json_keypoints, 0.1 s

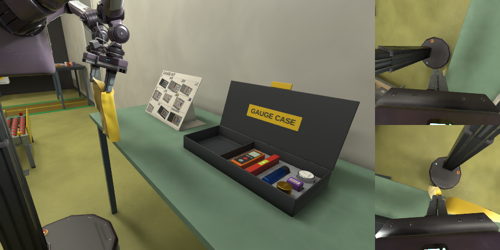R 293 -129 1077, -31 0 -95, -40 91 13, 2. L 293 134 1078, -31 -1 -95, 94 17 -30, 1. Base. Camera 84 -957 1229, 54 76 -36, 81 -58 1
{"right": {"points": [329.5, -128.6, 1191.3, 297.3, -138.7, 1075.6, 288.2, -118.5, 1078.6]}, "left": {"points": [330.1, 135.2, 1191.8, 303.5, 135.9, 1074.3, 283.4, 132.2, 1080.8]}, "base": [0.0, 0.0, 0.000]}

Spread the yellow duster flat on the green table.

{"right": {"points": [348.0, -124.7, 1172.7, 318.0, -133.4, 1056.4, 309.9, -115.3, 1058.9]}, "left": {"points": [355.8, 130.6, 1172.3, 331.9, 132.3, 1054.3, 313.0, 128.8, 1059.8]}}
